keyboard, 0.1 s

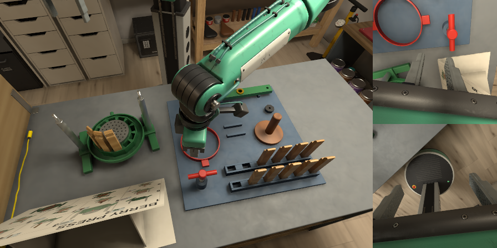R -376 354 667, 0 100 0, -95 0 30, 110. L 14 483 263, 0 100 1, -11 1 -99, 34. Base. Camera 684, -1 83 56, 100 2 0

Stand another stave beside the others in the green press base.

L> d28 f4 s7 q3
